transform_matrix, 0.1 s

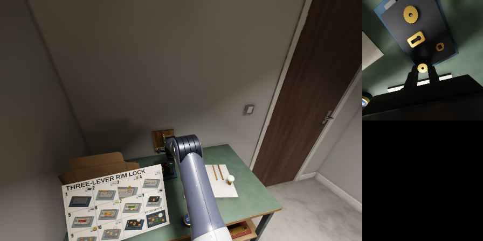R 662 -17 60, -1 1 -100, 96 -29 -1, 25. Base. Camera 29 125 776, 84 -27 -47, -31 -95 0
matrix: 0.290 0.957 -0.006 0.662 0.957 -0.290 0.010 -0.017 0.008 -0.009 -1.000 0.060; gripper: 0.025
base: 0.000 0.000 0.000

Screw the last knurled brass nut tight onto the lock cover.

matrix: 0.335 0.942 -0.008 0.662 0.942 -0.335 0.010 -0.017 0.007 -0.010 -1.000 0.060; gripper: 0.013
base: 0.000 0.000 -0.001
